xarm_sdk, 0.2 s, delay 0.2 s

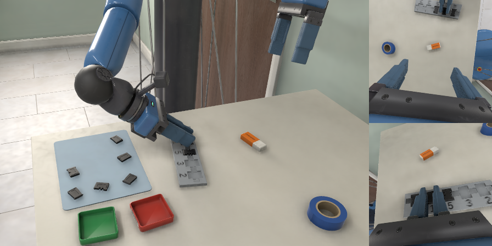R 469 -247 23, 24 78 -59, 96 -29 0, 16. L 505 -45 201, 15 -28 -95, -95 23 -22, 94. Camera 1028 -538 465, -75 38 -54, 43 90 4
right.set_servo_cartesian([468.6, -246.7, 22.9, 180.0, -54.1, 73.1])
right.set_gripper_position(143)
left.set_servo_cartesian([505.0, -44.5, 200.7, -166.9, -13.0, -106.7])
left.set_gripper_position(850)

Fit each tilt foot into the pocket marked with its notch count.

right.set_servo_cartesian([484.2, -250.7, 39.5, 180.0, -52.5, 73.1])
right.set_gripper_position(127)
